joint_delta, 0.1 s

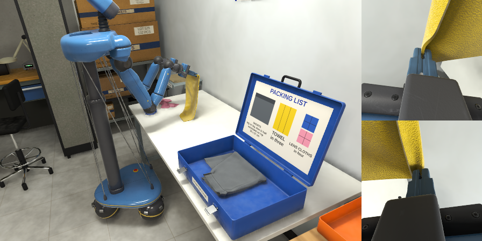R joints -14 17 133 -12 -87 -83, 602 -133 351, 90 1 -44, 44 0 90, 3. L joints -21 17 131 -19 -81 -79, 606 96 357, 93 0 -38, -38 0 -93, 4. Torso joints 668. Base. Camera -167 -1780 850, 32 84 -43, 92 -39 -7

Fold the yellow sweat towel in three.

R499488498498515502497 L499490498497513506501 T525 B500500500
